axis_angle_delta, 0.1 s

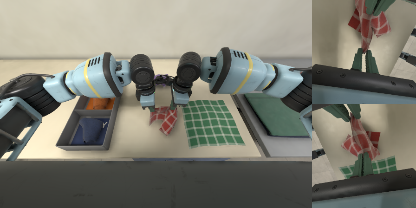R 459 -76 927, -1 13 -99, 100 2 -1, 2. L 453 18 925, 1 -12 -99, -100 -2 -1, 10. Base. Head 0 54. Camera 164 0 1350, 59 0 -81, 0 -100 0

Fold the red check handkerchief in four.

right position: 0.1 1.7 2.0; gripper: 0.0
left position: 0.0 1.7 2.0; rotation: -0.11 0.99 0.07 0.1; gripper: 0.5
base: 0.0 0.0 0.0
